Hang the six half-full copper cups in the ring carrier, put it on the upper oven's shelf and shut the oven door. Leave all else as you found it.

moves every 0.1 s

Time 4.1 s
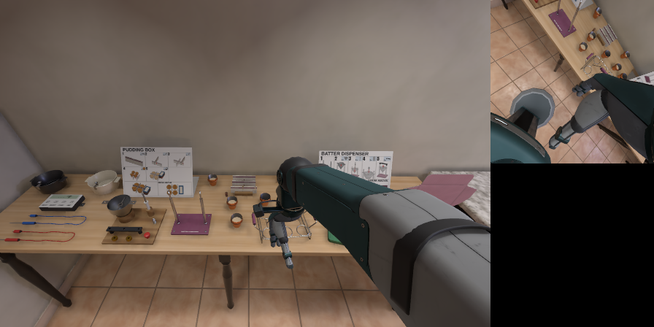C538 R524629324510582444486557581096t515488623i521606624m504606625e541539249 E490537

R501493500e500489501
R501496500
R500498500
hold
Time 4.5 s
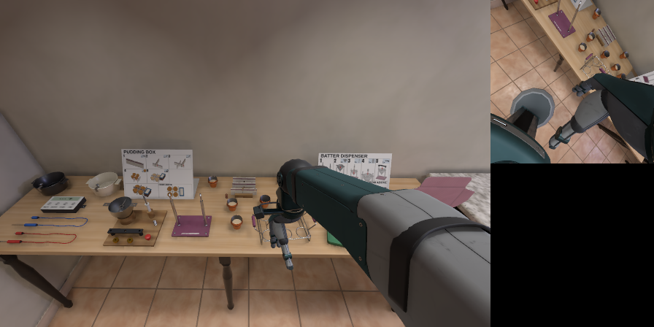C538 R524630324510582444486557581096t515488623i521606624m504606625e541539249 E490537

hold
R498503506500499500500t500502501i500498501m500498500
R494508512t500512501i500488501m500488500
R490515521500498500500t500511501m500488500
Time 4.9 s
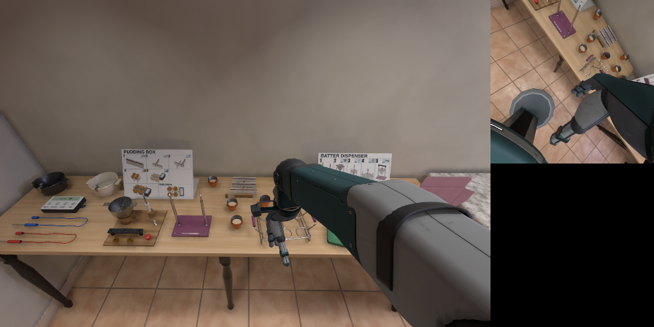C538 R522632328511582444485557580087t515496624i521597626m504599625e540538253 E490537

R488520528500497500500t500511500i500490500m500488500
R485523533500497500500t500509501i500496501m500498500
R484524535501497500500t500503500i500497500m500497500
R484524535501497500500t500510500i500493500m500496500
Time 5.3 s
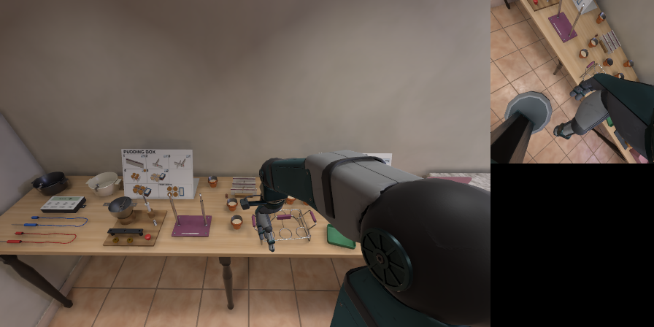C538 R516643342513582444481558579071t515505625i521590626m504592625e536538273 E490537

R485524533501498500500t500499499i500500499m500498500
R487520528501498500500
R490515521t500495500
R494509513i500501500
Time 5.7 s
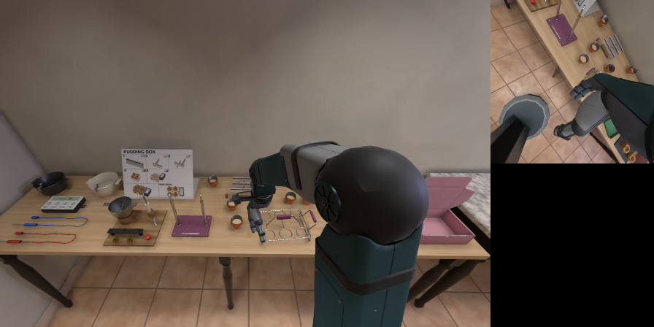C538 R511651353515581444479558579072t515504624i521590625m504590625e532541289 E490537

R497505507
hold
hold
hold
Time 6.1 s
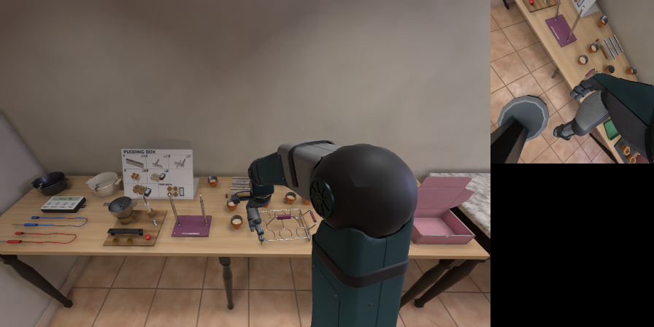C538 R510651354515582445479557579072t515503624i521591625m504590625e531542291 E490537

B503500500
B512500501
B524500502
B536500503
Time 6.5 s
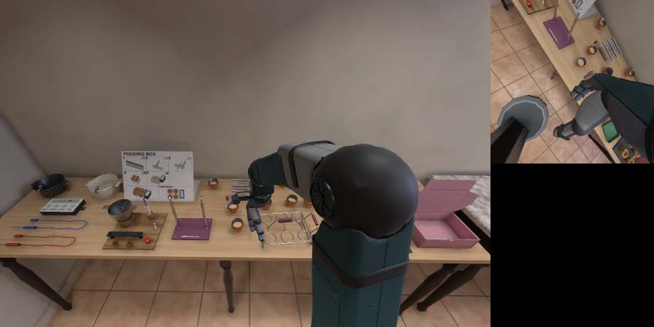C537 R510651355515582445479557579072t515503624i521591625m504590625e532541290 E490537

B546500504
B555500504
B560500505
B562500505
